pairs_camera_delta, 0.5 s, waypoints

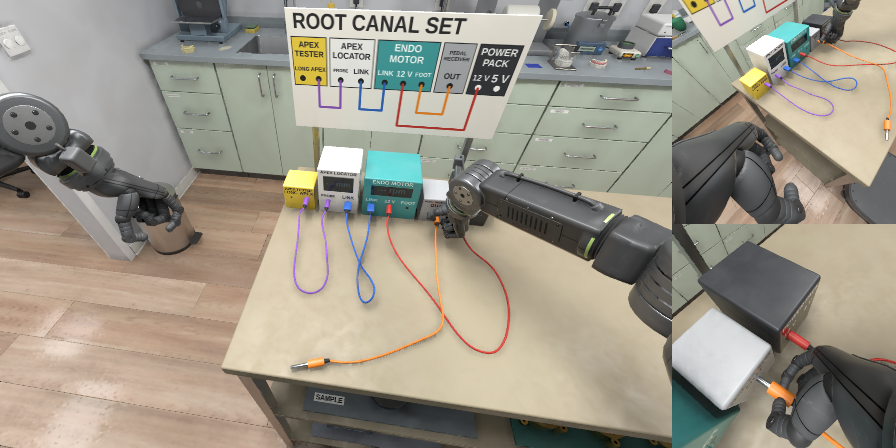R 233 -3 719, -54 23 81, 81 39 44, 3, tips 16 27 90, 18 48 92, 6 38 53, -9 36 47, -19 35 43. L -279 21 472, 12 95 30, -47 32 -82, 18, tips 14 -18 91, 14 -61 91, 5 -36 62, -8 -33 55, -18 -33 50. Base. Head 8 46. Camera 545, 0 -69 -72

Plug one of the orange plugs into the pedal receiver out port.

R: position x=+2 y=-16 z=+13 rotation rx=+0.2 ry=+0.0 rz=-0.1 grip=-3 thumb thumb_x=+3 thumb_y=+25 thumb_z=-17 index index_x=+3 index_y=-23 index_z=-19 middle middle_x=+0 middle_y=+0 middle_z=+0 ring ring_x=+0 ring_y=+0 ring_z=+0 little little_x=+0 little_y=+0 little_z=+0 | L: position x=-1 y=+0 z=+0 grip=+1 thumb thumb_x=-1 thumb_y=+0 thumb_z=+0 index index_x=+0 index_y=+0 index_z=+0 middle middle_x=+0 middle_y=+0 middle_z=+0 ring ring_x=+0 ring_y=+0 ring_z=+0 little little_x=+0 little_y=+0 little_z=+0 | base forward=+0 left=+0 turn_left=+0.0 | head pan=-0.1 tilt=+0.0
